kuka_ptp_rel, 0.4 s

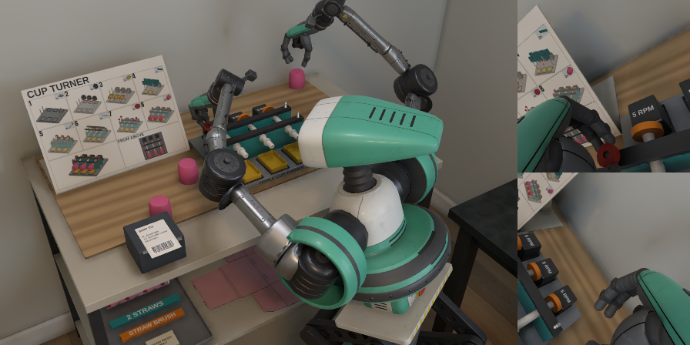R joints 152 72 -90 91 -87 95 -161, 524 -393 272, 0 0 -100, 100 1 0, 35, tips 15 22 125, 24 72 126, 6 72 125, -10 40 66, -21 39 59. L joints 128 -4 -91 57 76 -74 54, 660 -131 135, 5 -1 -100, -99 16 -5, 20, tips 15 -27 124, 24 -62 125, 6 -62 125, -10 -43 56, -22 -42 51. Torso joints 110. Base. Camera -291 976 1064, 46 -65 -61, -82 -57 -1

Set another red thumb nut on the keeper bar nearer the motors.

R: GRIP(35.0)
L: PTP_REL {A1 -0.18, A2 0.05, A3 -0.02, A4 0.10, A5 -0.18, A6 0.08, A7 0.09}
L: GRIP(22.1)
L: SET_thumb({thumb_x -1.3, thumb_y 16.6, thumb_z 3.8})
L: SET_index({index_x 1.5, index_y -9.6, index_z 2.3})
L: SET_middle({middle_x -0.7, middle_y -8.4, middle_z 2.3})
